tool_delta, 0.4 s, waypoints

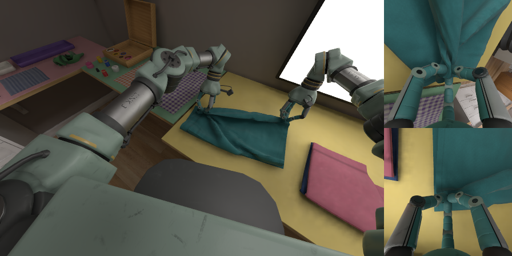R 434 469 390, -11 97 -23, -59 12 80, 2, tips 0 -10 144, 7 3 142, -7 4 142. L 63 483 455, -19 91 -37, 21 -33 -92, 5, tips 0 12 143, 9 -4 142, -9 -3 142. Base. Camera 542, 0 81 58, 100 0 0

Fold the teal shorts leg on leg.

R501502500501501500515t500521486i476486480m525486480 L500500500499500500508t500481488i475513481m525512481 B500500500
